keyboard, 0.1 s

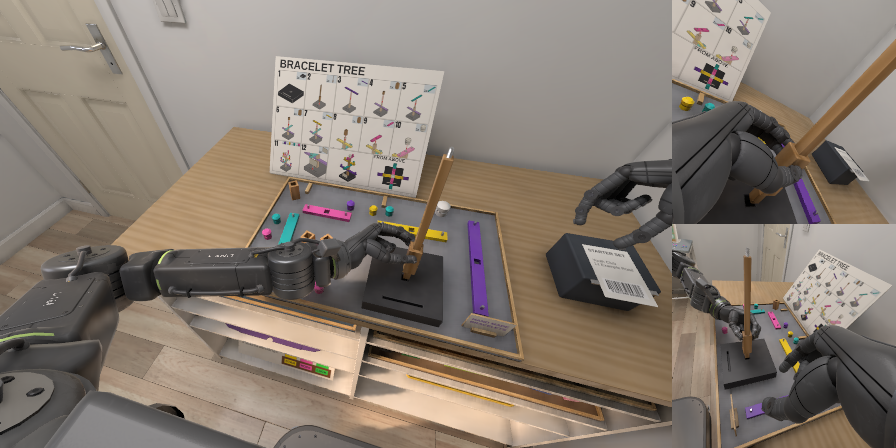R 329 254 225, -41 87 -28, -57 0 82, 20, tips 13 17 104, 13 62 105, 5 37 62, -8 34 56, -18 32 50. L 127 376 280, 95 17 -26, -27 1 -96, 17, tips 13 -25 104, 19 -54 105, 5 -54 105, -9 -35 47, -18 -35 43. Base. Camera 496, 0 74 67, 100 0 0

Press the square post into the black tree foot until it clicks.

L> f3 s1 x15
